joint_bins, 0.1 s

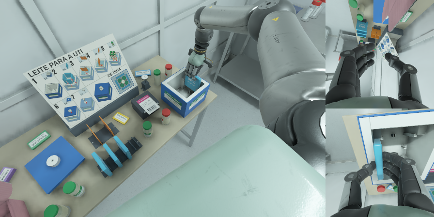R joints 92 50 -123 54 -65 22 -4, 578 -527 168, -2 5 -100, -20 98 5, 11, tips 0 -16 144, 23 13 146, 0 13 146, -23 13 146. L joints 44 102 -44 101 -61 47 -49, 442 460 411, 30 -64 -70, 91 42 0, 24, tips 0 21 145, 23 -20 146, 0 -20 146, -23 -20 146. Torso joints 922. Base. Camera 116 -38 787, 48 -30 -82, -53 -85 0

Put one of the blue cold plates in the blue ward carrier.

128 127 127 125 128 129 127 0 128 127 129 128 128 128 128 128 128 128 128 128 128 128 128 128 128 128 128 49 128 128 128 128 128 128 128 128 128 128 128 128 128 128 128 128
